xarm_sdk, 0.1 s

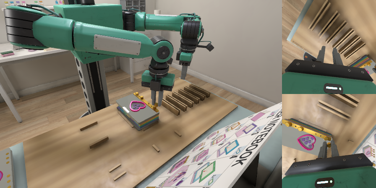R 654 -12 99, 1 0 -100, 84 54 1, 13. L 592 221 121, 1 0 -100, 51 -86 1, 24. Base. Camera 996 -348 449, -67 50 -55, 60 80 0
right.set_servo_cartesian([654.4, -12.3, 99.3, 179.5, 0.4, 122.4])
right.set_gripper_position(104)
left.set_servo_cartesian([592.0, 220.6, 120.8, 179.6, -0.3, 30.8])
left.set_gripper_position(189)
base.move(0.0, 0.0, 0.0)

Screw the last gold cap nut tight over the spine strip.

right.set_servo_cartesian([641.0, -12.4, 99.4, 180.1, 0.3, 145.4])
right.set_gripper_position(3)
left.set_servo_cartesian([592.1, 220.6, 120.8, 179.6, -0.3, 30.8])
base.move(0.0, -0.1, 0.0)
